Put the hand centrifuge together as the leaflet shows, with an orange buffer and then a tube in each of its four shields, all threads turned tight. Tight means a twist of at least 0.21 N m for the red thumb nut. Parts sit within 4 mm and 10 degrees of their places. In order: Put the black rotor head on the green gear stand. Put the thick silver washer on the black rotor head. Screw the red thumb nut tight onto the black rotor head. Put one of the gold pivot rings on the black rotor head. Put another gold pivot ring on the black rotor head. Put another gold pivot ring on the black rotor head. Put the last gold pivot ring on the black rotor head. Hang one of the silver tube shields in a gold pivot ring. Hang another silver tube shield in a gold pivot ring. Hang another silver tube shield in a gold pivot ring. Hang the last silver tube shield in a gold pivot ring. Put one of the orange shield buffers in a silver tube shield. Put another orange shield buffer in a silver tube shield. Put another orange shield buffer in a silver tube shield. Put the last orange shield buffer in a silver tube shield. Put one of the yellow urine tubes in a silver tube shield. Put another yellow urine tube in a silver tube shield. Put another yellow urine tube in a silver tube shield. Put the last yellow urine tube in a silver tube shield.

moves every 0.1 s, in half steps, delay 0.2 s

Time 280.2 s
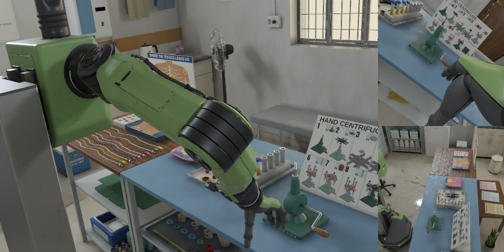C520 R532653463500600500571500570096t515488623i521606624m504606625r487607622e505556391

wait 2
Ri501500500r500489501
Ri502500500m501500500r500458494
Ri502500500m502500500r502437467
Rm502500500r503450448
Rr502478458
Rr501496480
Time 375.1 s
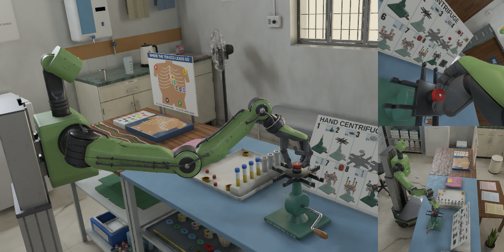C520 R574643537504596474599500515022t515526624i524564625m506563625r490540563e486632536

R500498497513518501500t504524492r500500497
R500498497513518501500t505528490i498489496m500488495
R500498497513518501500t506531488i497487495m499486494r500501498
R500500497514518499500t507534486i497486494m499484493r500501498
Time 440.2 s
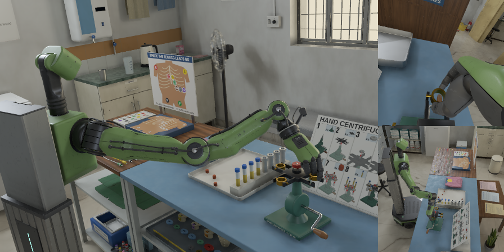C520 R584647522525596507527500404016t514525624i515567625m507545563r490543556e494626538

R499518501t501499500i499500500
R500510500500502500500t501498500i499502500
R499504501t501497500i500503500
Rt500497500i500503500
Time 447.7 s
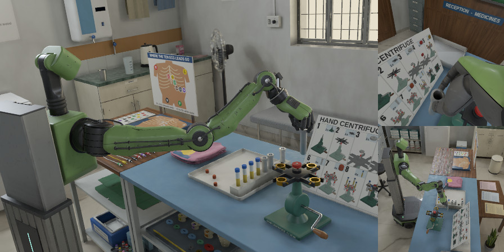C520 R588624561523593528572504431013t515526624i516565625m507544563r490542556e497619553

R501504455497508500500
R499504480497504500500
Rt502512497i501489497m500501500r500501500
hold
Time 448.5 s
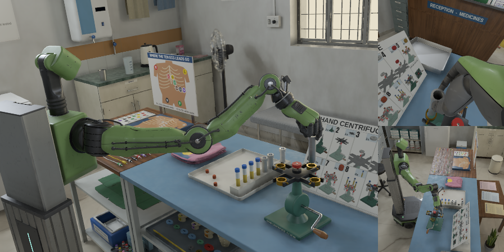C520 R588624546526594524566501425014t516527624i515565625m507545563r490543556e497619548

R497512503501508501500
R497512500500506500500
R499512501500506500500
R500510500500506500500
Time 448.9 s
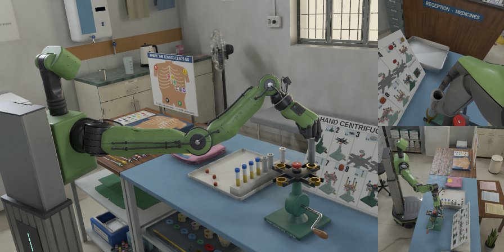C520 R588626546527593524562503421014t516527624i515565625m507545563r490543556e497620547

R500510500500506500500
R499510501500506500500
R499512501500506500500
R499512501500506500500
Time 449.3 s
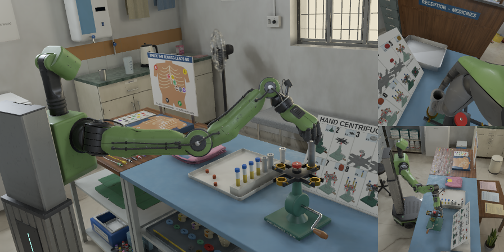C520 R588628546528593523558502419014t516527624i515565625m507545563r490543556e496622547

R500510500
hold
hold
hold
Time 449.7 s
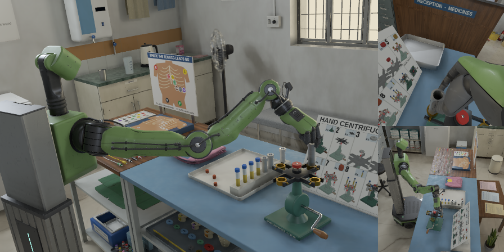C520 R588630546529593522556502417014t516527624i515565625m507545563r490543556e496623547

R497518500500508500500
R496538502500516500500
R497552503500520500500
R499554501500518500500
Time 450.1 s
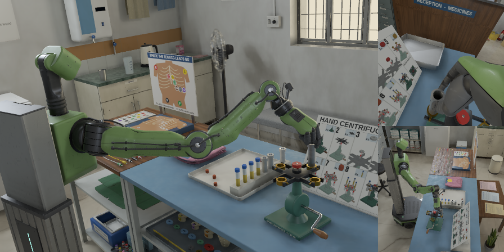C520 R588633546529593521553503415014t516527624i515565625m507545563r490543556e496625547

R499546501500514500500
R497536500500510500500t500509498i501491498
R497528500500508500500t500503499i500497499
R497524500500508500500t500499500i500501500
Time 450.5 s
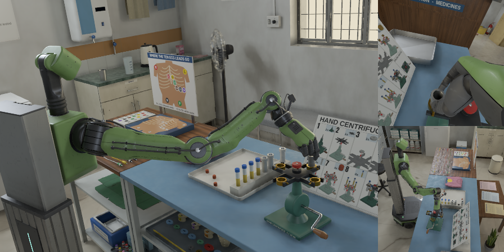C520 R588643546532593517543503410014t516527624i515565625m507545563r490543556e495630547

R500516500t500498500i500502500
R500506500t500497500i500503500
Rt500496500i500504500
Rt500497500
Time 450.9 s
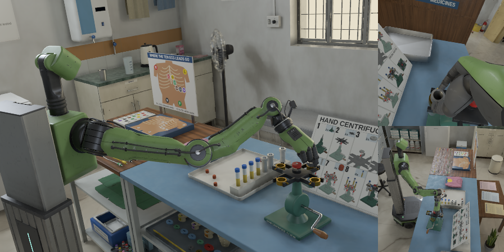C520 R588647546532593516539503408016t515525624i515567625m507545563r490543556e495631547

Rt501499500i500504500
hold
R500498500t500499500i500506500m500499502r500499502
R500480503500494500500i500506500m500499506r500499505
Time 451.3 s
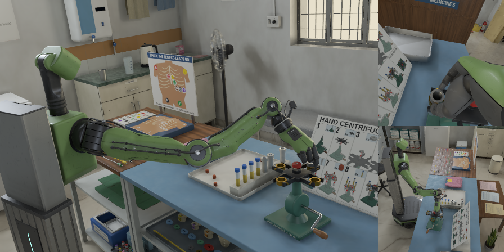C520 R588647546532593516539502408021t516522624i515570625m507545563r490543556e495631547

R498460509499486501500i500503500r500499505
R492448533494474500500i500499500m500500506r500499505
R483454563489464503500m500500506r500499505
R476482595486458509500r500498504
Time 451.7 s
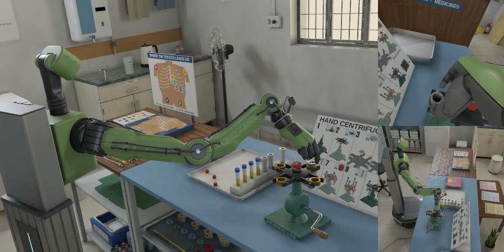C520 R587641549530594517547501412024t516521624i515574625m507544569r490542562e495629547

R470512610485456513500t499500500
R465534616482456516500
R462542614482456516500
R460544612485456513500
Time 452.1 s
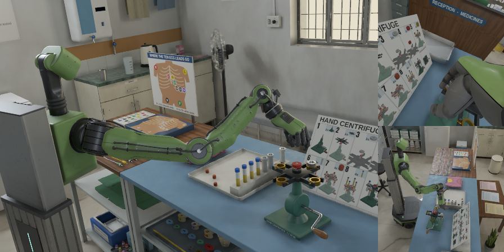C520 R580641570517597514572497430023t515521624i515573625m507544573r490540566e495634555

R459546614486456512500m499500501
R456546614488454511500
R456546611488454511500
R454544607490456508500
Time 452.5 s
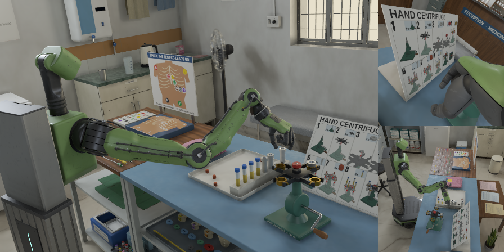C520 R572650589507599508588498453023t515521624i515573625m506544574r490540566e493640563

R455542600492458506500
R463532580494466503500
R474520555496476502500
R487510529
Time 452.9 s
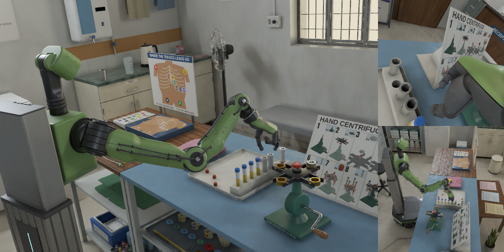C520 R563659610500600501598500482023t515521624i515573625m506544574r490540566e489648573

hold
hold
R501500501500500500500
R500502503
R502518510500498500500
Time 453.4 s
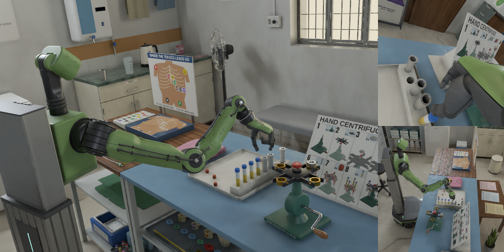C520 R560661615500600500599500489023t515521624i515573625m506544574r490540566e487650576

R502536518500496500500
R502544515500496500500
R502538507t500503500i500497500
R500534500t500504500i500496500
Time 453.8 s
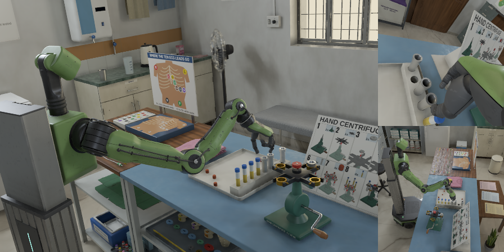C520 R561667618500600500600500492023t515521624i515573625m506544574r490540566e486653577

R500528500t500504500
R499518501500502500500t500504500i500496500
Rt500503500i500496500
Rt500503500
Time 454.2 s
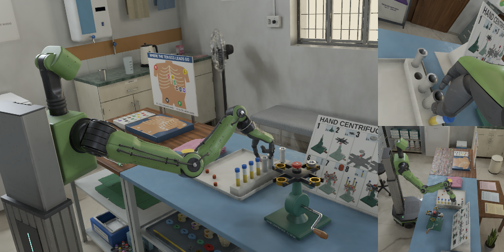C520 R561672617500600500600500491018t515525624i515570625m506544574r490540566e485655576

Rt500503500i500496500
Rt500501500i500499500
R500500500t500504499i500495499m500500499r500500499
Rt501509498i501491498m500500497r500500497
Rt501510497i501489497
Rt501511497i501489497m500500497r500500497
R501500499i501489497m500500497r500500497
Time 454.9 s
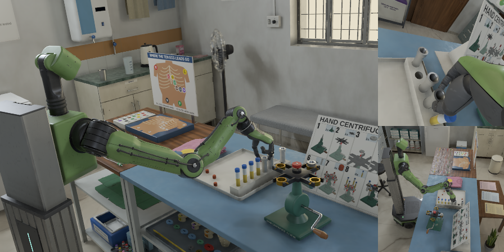C520 R561673618500600500600500491013t515528624i516566625m506544572r490540564e484655576

Rm500500497
Rm500500497r500500497
hold
Rm500500497r500501497
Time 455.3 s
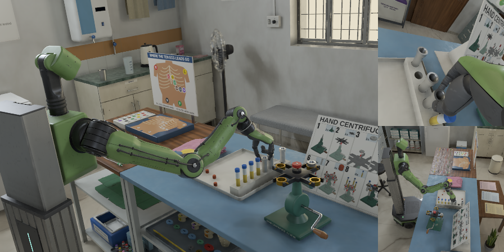C520 R561673617500600500600500491012t515528624i515566625m506544569r490540561e485655576

R499488501
R499466501500498500500m500500497
R501438501500496500500m500500497r500501499
R500412500500494500500
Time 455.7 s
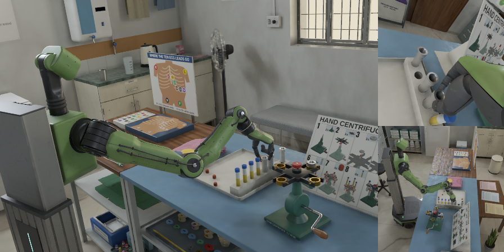C520 R561672617500600500600500491012t515528624i515566625m506544566r490541557e485655576

R497398503500490500500m500501499r500501499
R493396510500484500500
R490396520500480503500
R486392528500476503500
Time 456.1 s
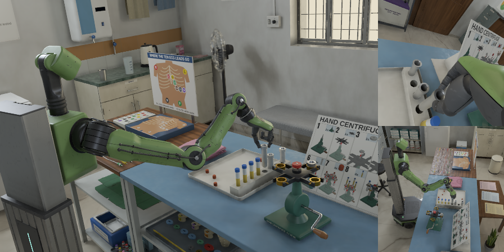C520 R561654618500600500600500497013t515528624i515566625m506544563r490542556e488644581

R482390532501472501500
R480394531500472500500
R483410525501476499500
R487434518501482499500
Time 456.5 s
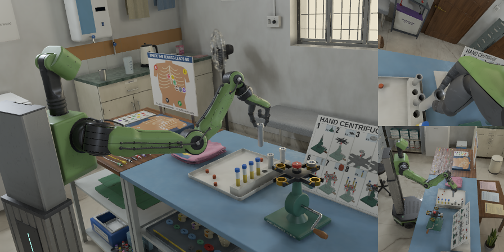C520 R558632624499600500599501514013t515528624i515566625m506545563r490542556e490630588

R492460512501488499500
R496482504
hold
R500500500500500500500t500511497r500501500
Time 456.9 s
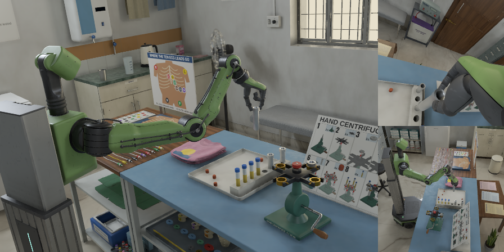C520 R555620627500600500597500526013t515528624i515566625m506545563r490542556e490623591

hold
B500500496
B500500484
B500500467
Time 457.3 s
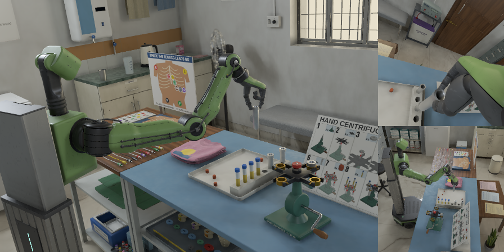C520 R555620627500600500597500526013t515528624i515566625m506545563r490543556e490623591

R501498496 B500500450
R501498493 B500500438
B500500430
B500500428
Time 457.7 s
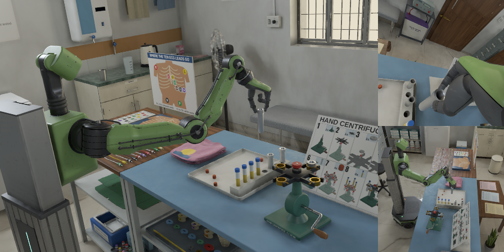C520 R559620612500600500598500518013t515528624i515566625m506545563r490543556e491623581

B500500431
B500500439
B500500451
B500500467
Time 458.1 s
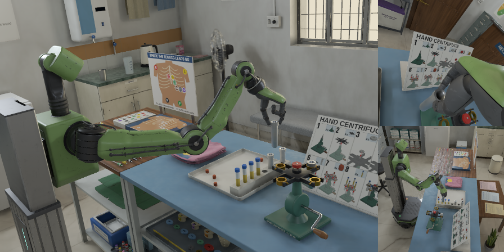C520 R564620568500600500600500496013t515528624i515566625m506545563r490543556e491623551

R499500504 B500500485
R499500507
hold
hold
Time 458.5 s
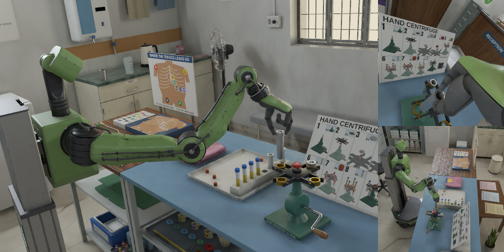C520 R564619551500600501599500487013t514528624i515566625m506545563r490543556e490623543

hold
hold
R500502500
R500506500500502500500
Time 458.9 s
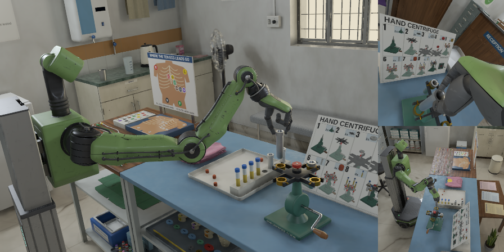C520 R564619553500600501599500488013t514528624i515566625m506545563r490543556e490623544

R500510500500504500500
R500510497501504499500
R500510497501504499500
R499512499500504500500
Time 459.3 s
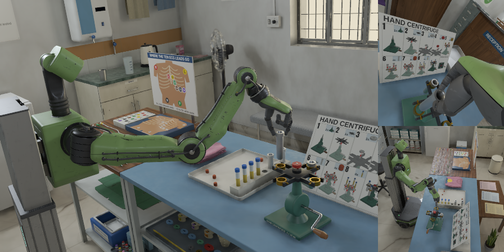C520 R564621553500600501599500486013t514528624i515566625m506545563r490543556e490625544

R499512499500504500500
R500512500501504499500
R500512500501504499500
R499512499500504500500
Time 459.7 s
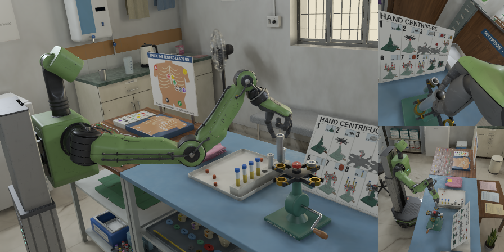C520 R564623552500600501599500483013t514528624i515566625m506545563r490543556e489627543

R499510499
R500510500500502500500
R500512500500502500500
R500512500500502500500
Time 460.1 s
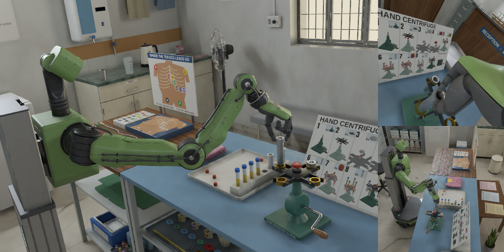C520 R564626552501600501598500481013t514528624i515566625m506545563r490543556e489629543

R500512500500502500500
R499510501500504500500
R499512501
R500512500500502500500
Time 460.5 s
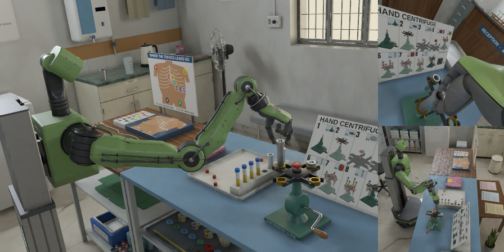C520 R564628552501600501598500479013t514528624i515566625m506545563r490543556e489631542

R500510500500502500500
hold
hold
hold
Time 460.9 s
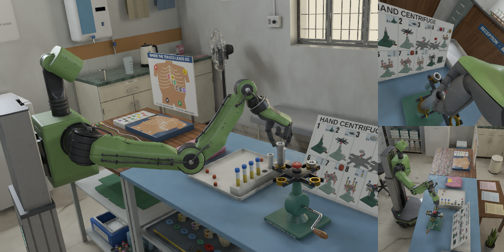C520 R564631552501600501598500478013t514528624i515566625m506545563r490543556e488633542

R500518500500504500500
R500538500500506500500
R500554500500508500500
R500552500500508500500
R500546500500506500500
